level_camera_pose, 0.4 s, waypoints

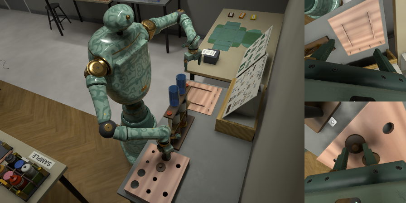R -48 1139 660, 0 100 0, 53 0 -84, 38. L 182 938 1228, 0 100 0, 89 0 45, 100. Base. Camera 1234, -8 72 69, 99 11 0
R488785415500600500553500416038 L546735557500600500589500545100 B500500500

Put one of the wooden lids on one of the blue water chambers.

R488789415500600500553500415038
